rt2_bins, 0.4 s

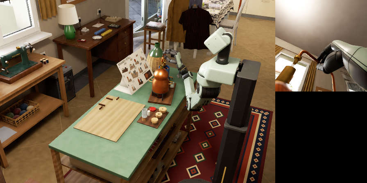R 554 -545 378, 99 3 16, -15 -14 98, 5, tips 19 43 148, 31 67 150, 8 67 149, -13 51 67. Base. Camera -153 1449 1314, 37 -77 -52, -90 -44 1

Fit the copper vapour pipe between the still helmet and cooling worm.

0 130 128 124 127 134 127 255 128 128 128 128 128 128 128 128 128 128 128 128 128 128 128
